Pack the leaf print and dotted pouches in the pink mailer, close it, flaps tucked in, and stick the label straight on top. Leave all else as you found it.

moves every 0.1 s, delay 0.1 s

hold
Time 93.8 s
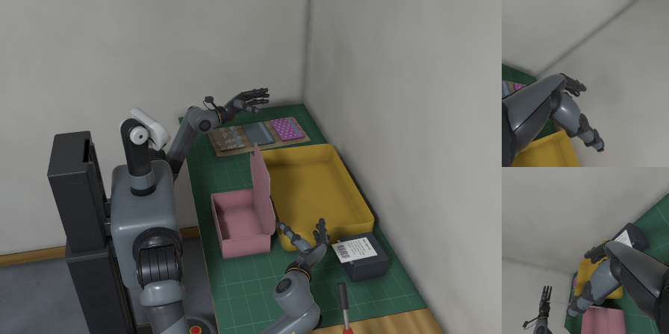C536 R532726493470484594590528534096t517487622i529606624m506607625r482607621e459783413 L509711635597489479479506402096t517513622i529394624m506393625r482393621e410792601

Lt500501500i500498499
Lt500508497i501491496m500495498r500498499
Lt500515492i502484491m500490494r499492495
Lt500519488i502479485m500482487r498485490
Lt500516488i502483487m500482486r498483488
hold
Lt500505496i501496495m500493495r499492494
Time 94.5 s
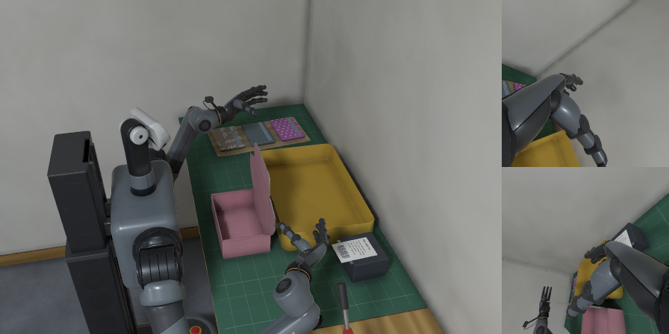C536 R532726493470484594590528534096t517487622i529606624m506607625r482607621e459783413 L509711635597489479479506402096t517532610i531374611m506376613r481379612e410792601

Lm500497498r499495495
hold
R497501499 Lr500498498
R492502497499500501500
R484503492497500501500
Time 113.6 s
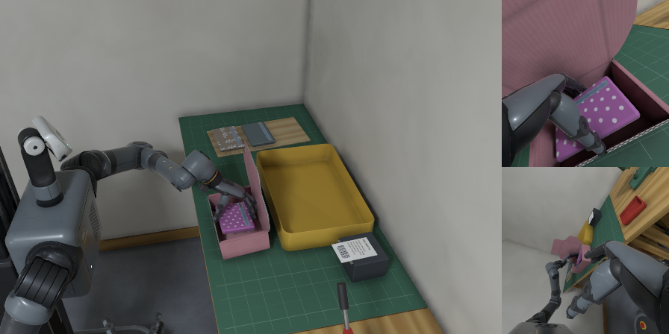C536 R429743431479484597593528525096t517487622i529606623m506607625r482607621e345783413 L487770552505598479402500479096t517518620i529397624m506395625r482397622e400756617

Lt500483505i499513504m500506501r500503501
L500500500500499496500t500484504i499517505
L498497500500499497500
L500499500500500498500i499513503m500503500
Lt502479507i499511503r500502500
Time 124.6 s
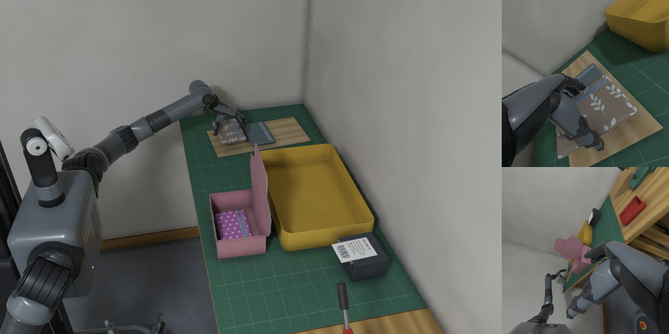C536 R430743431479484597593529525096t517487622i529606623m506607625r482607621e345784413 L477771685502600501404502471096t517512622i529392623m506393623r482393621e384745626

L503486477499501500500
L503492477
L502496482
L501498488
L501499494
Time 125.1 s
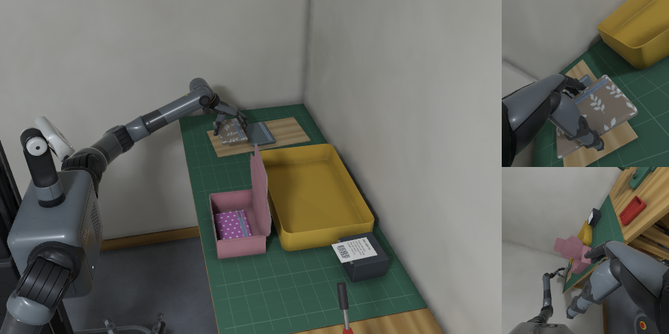C536 R430743431479484597593529525096t517487622i529606623m506607625r482607621e345784413 L478765674502600500404502472096t517512622i529392623m506393623r482393621e380745627

hold
hold
hold
B499500505
B495500519
L498499501 B491500538
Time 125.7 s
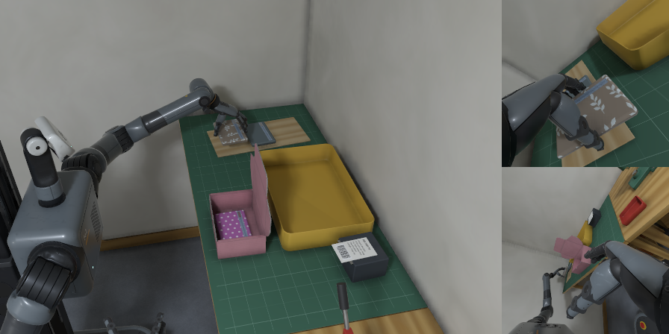C536 R430743432479484597593529525096t517487622i529606623m506607625r482607621e345784412 L478765673502600500404502472096t517512622i529392623m506393623r482393621e379745627

R499499501 B487499553
L497499502 B486499558
B487499551
B491500535
L502500498 B496500515
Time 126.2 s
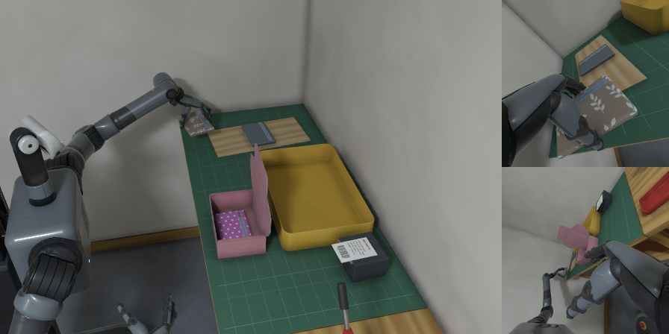C536 R435743445462485591587529541096t517487622i529606623m506607625r482607621e354784411 L438765692502600500411502455096t517512622i529392623m506393623r482393621e350745628

R501501499 L504500498
hold
hold
hold
hold
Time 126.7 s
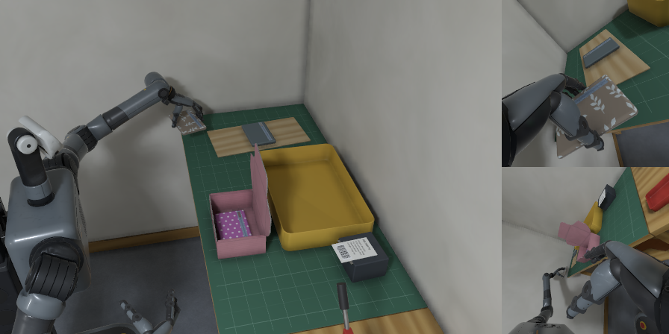C536 R436743446460484590586529543096t517487622i529606623m506607625r482607621e356784411 L433765693502600500412502453096t517512622i529392623m506393624r482393621e346745628

L500500500
hold
hold
L502499494i500510503m500501500r500503501
L505499487500501500500
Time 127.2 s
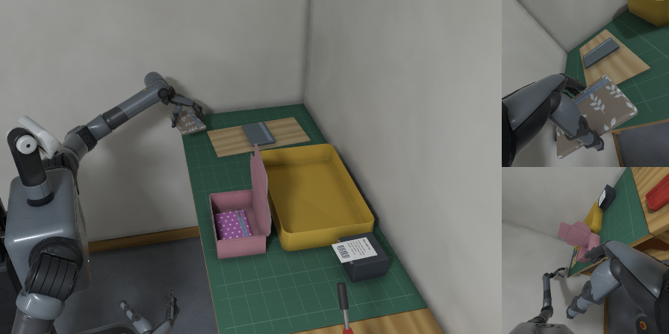C536 R435743446460484590586529543096t517487622i529606623m506607625r482607621e356784411 L433765693502600500412502453096t517512622i529392623m506393623r482394621e346745628

L508499477499502500500
L512498467499502500500
L516497458499502500500
L517496452499503500500
L518496450498504500500
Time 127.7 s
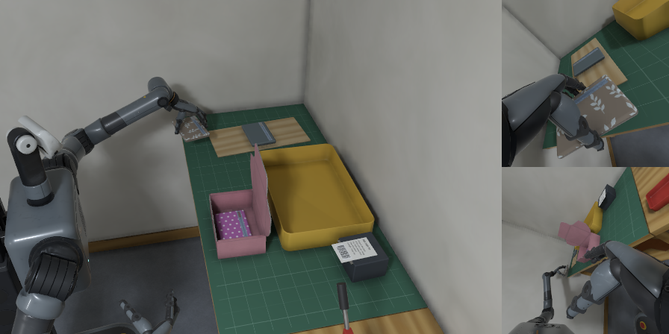C536 R435743447460484590586529543096t517487622i529606623m506607625r482607621e356784411 L439764676502600499410502456096t517512622i529392623m506393623r482394621e343748627

L518496450498504499500
L518496450498503499500
L517496450498503500500
L517495450498504500500
L516495450498504499500
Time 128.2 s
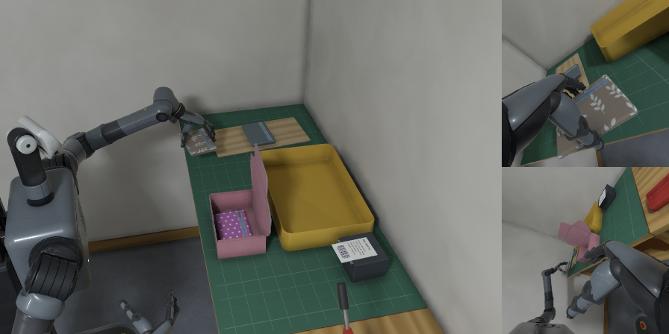C536 R435743447460485590586529543096t517487622i529606623m506607625r482607621e356784411 L449761649503600497408501462096t517512622i529392623m506393623r482394621e344751626

L516496450498504499500
L516496450497503500500
L516495450497503500500
L516495450498504499500
L516495450498504499500
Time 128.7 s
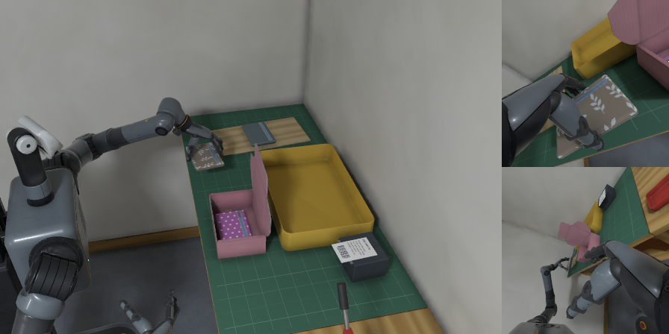C536 R435743447460484590586529543096t517487622i529606623m506607625r482607621e356784411 L458759621503600493405501468096t517512622i529392623m506393623r482394621e351753626

L516495450497504499500
L517495450497503499500
L518496451497503499500
L519496451497504499500
L519497451497504499500
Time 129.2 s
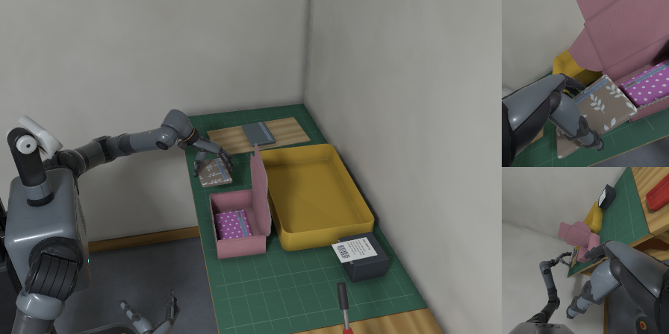C536 R435743447460484590586529543096t517487622i529606623m506607625r482607621e356784411 L467757594504599488404501474096t517512622i529392623m506393623r482394621e365754624

L519497451497503499500
L519497451497503499500t502488502i500510503r499503501
L520497452497504498500i500510503r499503501
L520497452497504498500t501489502i500511503r499504501
L518497457497503499500
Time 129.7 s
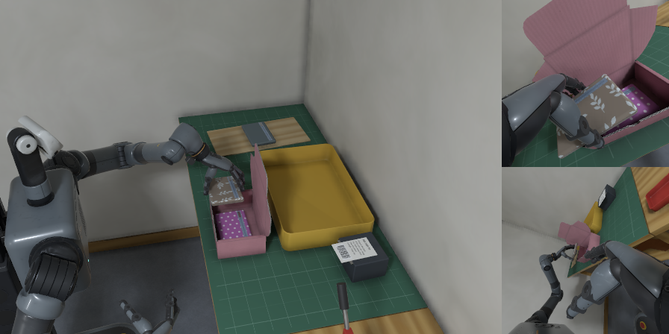C536 R435743446460484590586529543096t517487622i529606623m506607625r482607621e356784411 L478755567505598483402502480096t518510622i529391622m506392623r482393621e384755616

L515498464498502499500
L511499475t498491502i500513504r499504501
L507499485499501499500
L503499493
Lt500489502i500510503r499504501
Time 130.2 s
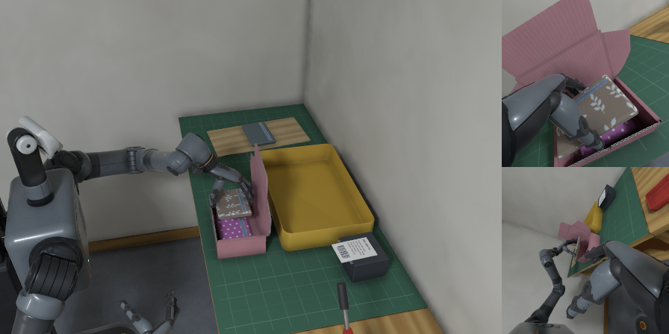C536 R435743446460484590586529543096t517487622i529606623m506607625r482607621e356784411 L484755552505598480401502483096t516512622i529393623m506393623r482394621e396754608

hold
hold
L503504500
L506508499i500511503r499504501
L508514499
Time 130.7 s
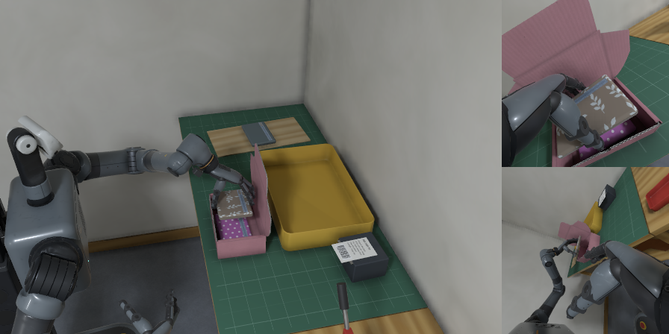C536 R435743446460484590586529543096t517487622i529606623m506607625r482607621e356784411 L485756552505598480401502483096t517511622i529392622m506392623r482394621e396755608

L508519500e497504500
L505523500
L502526500
L500526500
L500524500
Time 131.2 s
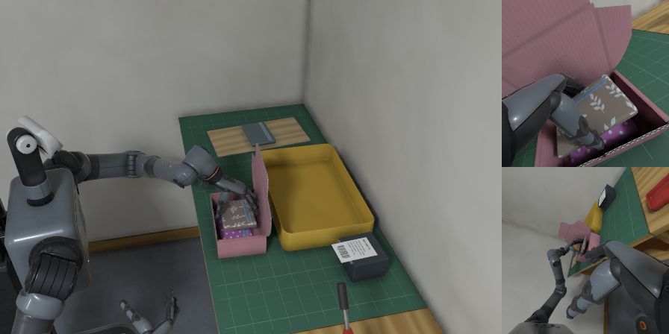C536 R435743446460484590586529543096t517487622i529606623m506607625r482607621e356784411 L488767552505598480401502483096t517511622i529392622m506392623r482394621e395758608

L500517500
L500511500i500512503r499505501
Li500512503r499505501
L500501500i500512503r499505501
Lt499490502i500511503r499505501
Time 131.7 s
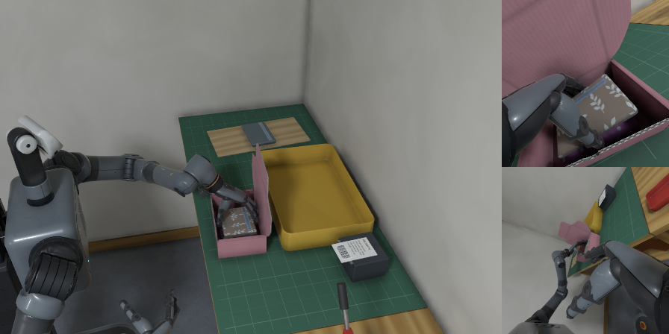C536 R435743446460484590586529543096t517487622i529606623m506607625r482607621e356784411 L488774552505598480401502483096t517511622i529393622m506392623r482394621e392762607

Li500511504r499505502
Lt499491502i500510503r499505502
Lt499492502i500509503m500501500r499505501
Lt500495501i500507502m501500500r499503501
Lt500497501i500501501r499500500
Lt500499501i500499500m500499500r500499500
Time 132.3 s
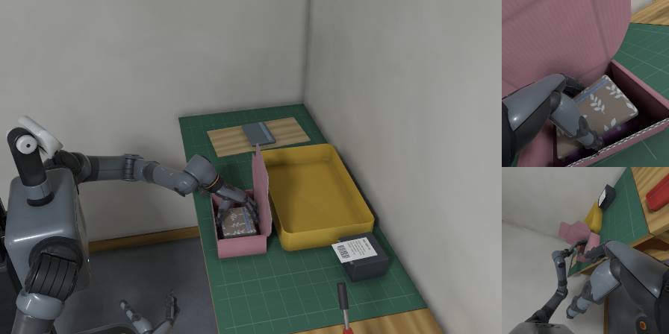C536 R435743446460484590586529543096t517487622i529606623m506607625r482607621e356784411 L488774552505598480401502483096t516513622i529393623m506392623r482394621e392762607

Lt500501500i500499499m500498499r500498499
Li500498498m500497498r500498499
Lt501501500i500496498m500496498r500497498
L500499501t501502499i501493496m500494497r500496498
L500499500i501492495m500493497r500499499
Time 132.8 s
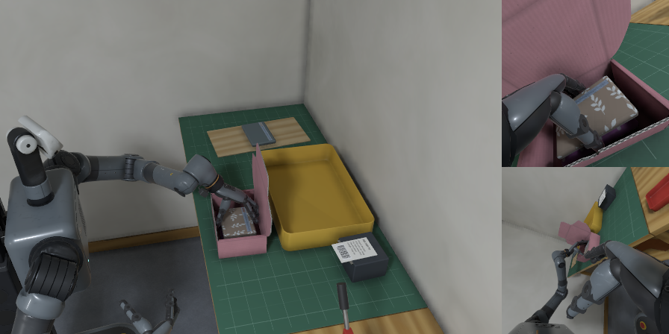C536 R435743446460484590586529543096t517487622i529606623m506607625r482607621e356784411 L488774552505598480401502483096t516514621i529390622m506392622r482391620e392762607

Lt501500500i500503501m500498501r500503502
L500498500t501500500i499505502m500500502
L500498500i500504502m500502502r500504502
L500498500t500501500m500505502r500503500
L500498500i500501500m500501500r500502500
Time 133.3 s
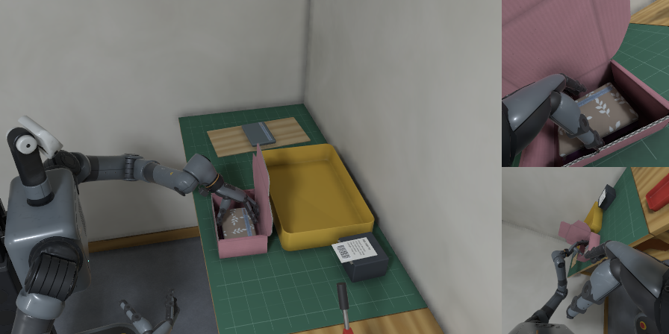C536 R435743446460484590586529543096t517487622i529606623m506607625r482607621e356784411 L488774552505598480401502483096t517513622i529395624m506391623r482393621e392761607

Lt500493502i500506502m500501500
Lt500483504i499511503m500503500
Lt500474504i499514503m500507501
Lt500505499i500495499m500502501
hold
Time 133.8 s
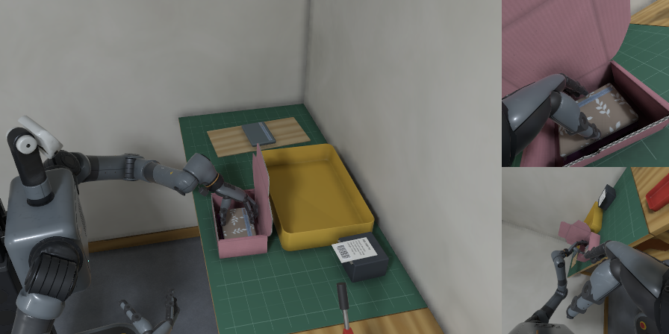C536 R435743446460484590586529543096t517487622i529606623m506607625r482607621e356784411 L488773552505598480401502483076t517494626i528407627m506397624r482395621e392761607

hold
L499495500
L499488500t500501500i500499500m500501500r500501500
L497478499
L494470499500500499500t500497501i500501500m500503500r500503500
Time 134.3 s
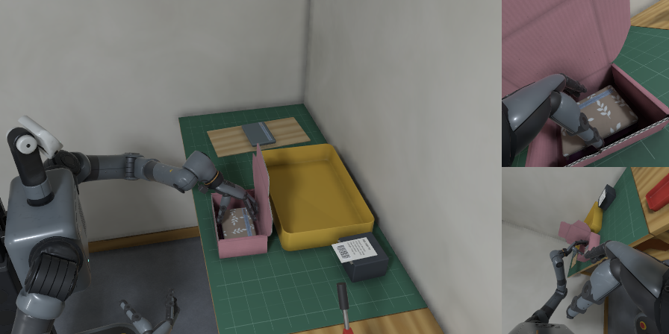C536 R435743446460484590586529543096t517487622i529606623m506607625r482607621e356784411 L488770552505598480401502483096t517510623i529397625m506396625r482395621e393760607

L491463499501500498500t500496501m500501500r500503500
L488461500502500497500t500498500m500502500
L487464500502500497500m500501500
L488472500502500496500
L491481500502500497500
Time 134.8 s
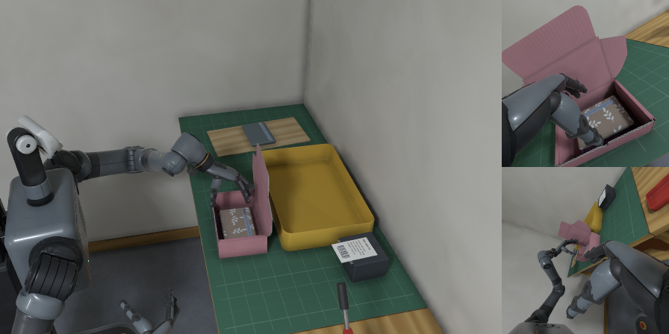C536 R435743446460484590586529543096t517487622i529606623m506607625r482607621e356784411 L482751552511598482402508483093t517507623i529398625m506398625r482398621e396754609

L495488500501499498500
L498494500
L499499500e499497503
hold
hold
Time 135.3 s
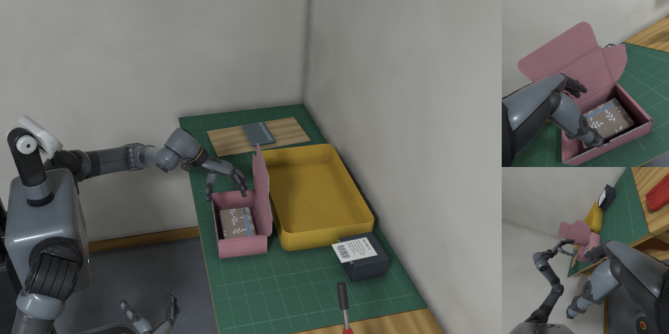C536 R435743446460484590586529543096t517487622i529606623m506607625r482607621e356784411 L480746552514598484402511482093t517507623i529398625m506398625r482398621e396752610

hold
R500496500e499495500 L500495500e500496500
R500488500e499488500 L500488500e500488500
R499481500e500482500 L500481500e500481500
R499476500e501479499 L500476500e501478500
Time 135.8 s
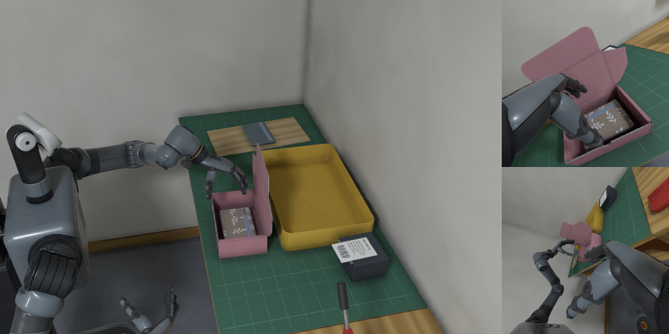C536 R436739446460484590586529543096t517487622i529606623m506607625r482607621e356781410 L480743552513598484402510482093t517507623i529398625m506398625r482398621e396749610

R500474500e502479499 L500474500e502477499
R500477500e501479500 L500477500e501479500
R500479500e500479500 L500480500e500480500
R500480500e499479500 L500480500e500480500
R500479500e500479500 L500479500e500479500
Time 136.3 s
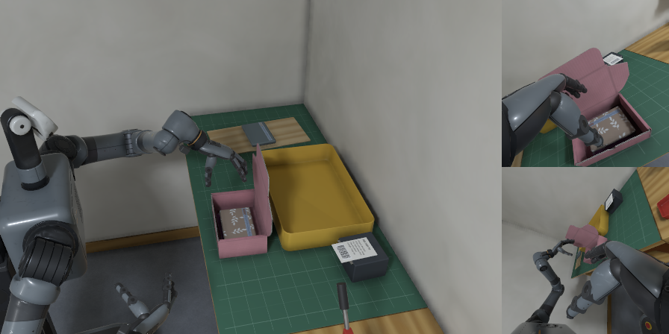C536 R435727446460485590586529543096t517487622i529606623m506607625r482607621e356770410 L480730552513598484402510482093t517507623i529398625m506398625r482398621e396738610

R500480500e500479501 L500479500e499479500
R500482500e499479502 L500482500e498480501
R500488500e497482502 L500488500e497485501
Re498491501
hold
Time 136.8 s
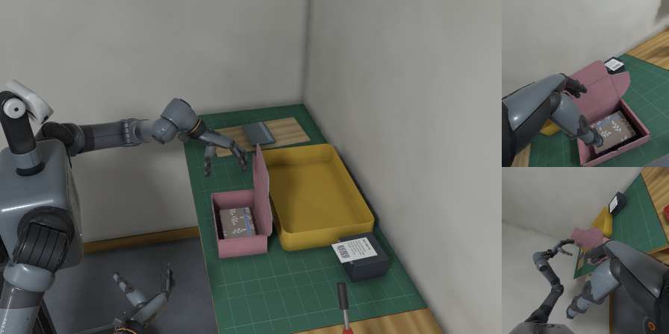C536 R435718446460485590586529543096t517487622i529606623m506607625r482607621e356759410 L480721552513598484402510482093t517507623i529398625m506398625r482398621e396727610

hold
L500499500
hold
L500499500500500499500t500494501i500504500m500504500r500504500
L501498499501500498500t500493501i499505500m500505500r500505500
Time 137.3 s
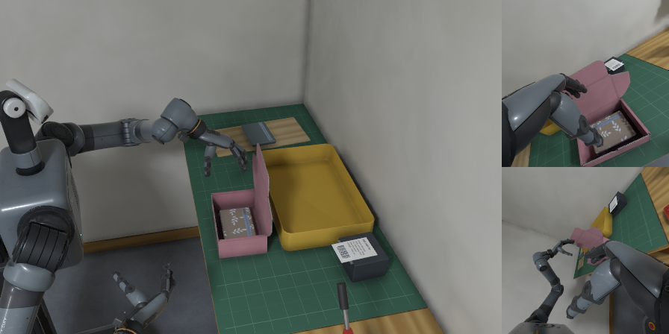C536 R435718446460484590586529543096t517487622i529606623m506607625r482607621e356759410 L480721552514598484402511482092t517507623i529399625m506398625r483399621e396727610

L503496497503500496500t500494500i499508500m500508500r501508500
L506492496504499493500t500496500i500505500m500505500
L508490495505499490500t499494500i499507500m500507500r501507500
L509489496507499487500
L511489497507499486500t500492500i499507500m500508500r501508500
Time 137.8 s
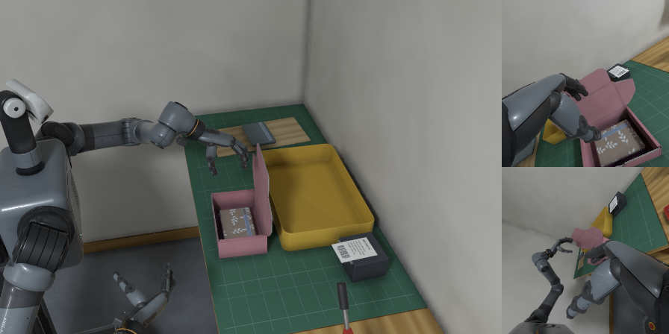C536 R435718446460484590586529543096t517487622i529606623m506607625r482607621e356759410 L484718550526596491405524483072t517497624i528410625m506409625r483409621e397726610

L512489499507498485500t500496500m500505500r500505500
L513490501507498485500t500494500i499507500m500507500r500505500
L514491502507499485500m500505500r500505500
L514492502506499486500i500505500m500505500r500505500
L513493501505499487500t500497500i500504500m500504500r500505500
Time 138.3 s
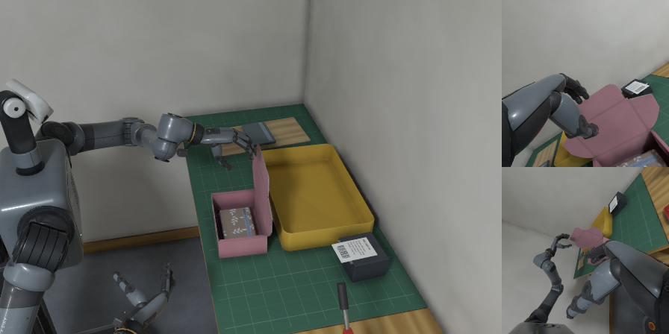C536 R435718446460484590586529543096t517487622i529606623m506607625r482607621e356759410 L491712551551586504415551485055t517489624i527419625m506418625r484418621e397725610

L511494501504499489500t500496500m500503500
L508497501503499492500
L505498501502500495500t500497500i500503500m500501500
L502499500501500498500t500501500i500500499
Lt500499500i500499500
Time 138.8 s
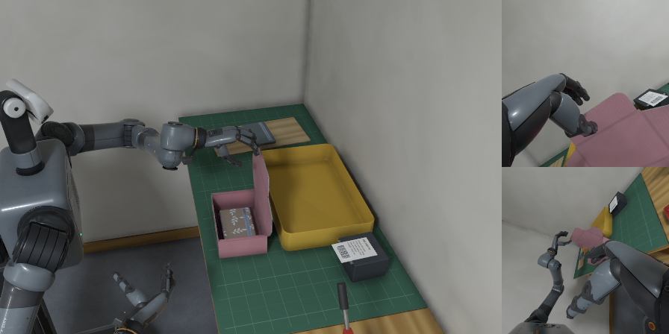C536 R435718446460484590586529543096t517487622i529606623m506607625r482607621e356759410 L496709551563577510424564488047t517485624i526423625m506422625r485422621e397727609

hold
hold
L506502503i500501500r500502500e500496502
L513504506500501500500t500495500i500503500m500502500r500504500
L517510507t500498500r500502500
L518516505t500498500m500501500r500504500
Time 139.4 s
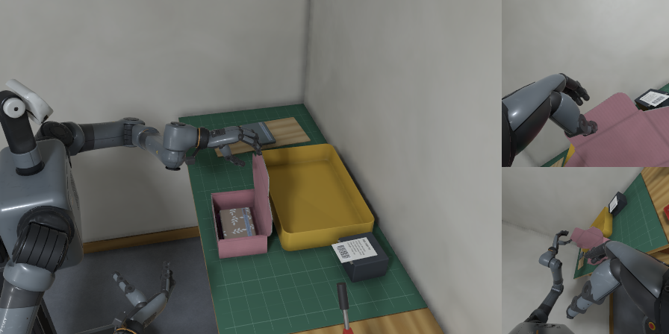C536 R435718446460484590586529543096t517487622i529606623m506607625r482607621e356759410 L499710552563577510424564488045t517484624i526423625m506422625r485423621e397726609

L518519503t500493499i500505500m500503500
L516519502t500495500m500505500r500504500
L511515502t500496500i499506500m500505500r500505500
L506510501t500497500i499506500m500505500r500505500
L501504501t500496500i499506500m500505500r500505500
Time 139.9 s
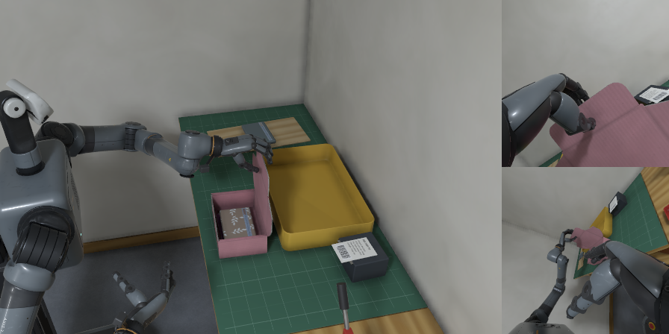C536 R436718446460484590586529543096t517487622i529606623m506607625r482607621e356759410 L508719554563577510424564489032t517477624i526429625m506428625r485429621e398729607

L498501500t500494500i499506500m500507500r500505500
L497500500t500496500i499506500r500505500
L496500500t500494500i499506500m500505500r500505500
L496500499500500499500i500505500m500505500r500505500
L495501499t500496500i499506500m500505500r500505500
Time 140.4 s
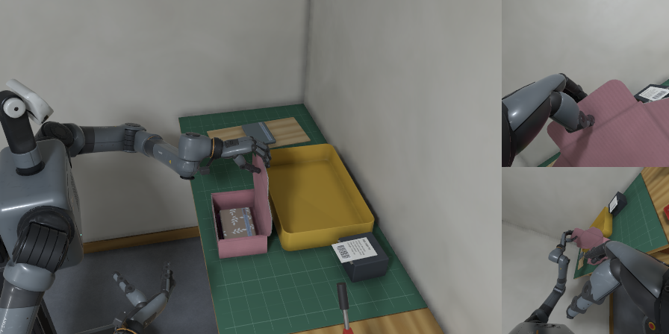C536 R435718446460484590586529543096t517487622i529606623m506607625r482607621e356759410 L507720554564577510424564489017t517471624i525439625m506436625r486437621e397730607

L494502499500500499500t500496500i500502500m500505500r500505500
L494503499500500498500t500501500i500501499m500505500r500505500
L494504499501500496500m500505500r500505500
R500500500 L494505500501500494500m500505500r500505500
L492507499501500489500t500496499i500502499m500500499e487511503
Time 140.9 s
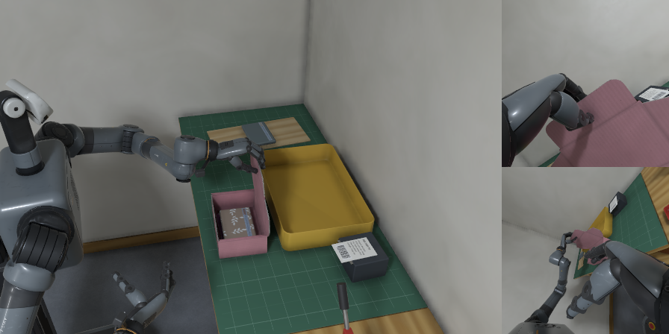C536 R435718446460484590586529543096t517487622i529606623m506607625r482607621e356759410 L504721554567574510427567489009t517468624i525441625m506444625r487444621e395732608

L490508498502500484500t501489497i500505498m500501498r500502499
L489510499503500482500t502483495i499508497m500502498r500503499
L490512500503500481500t502484495i499509498r500504498
L492515499503499481500i499508498e482519497
R501500501 L493518500503499482500m500503499
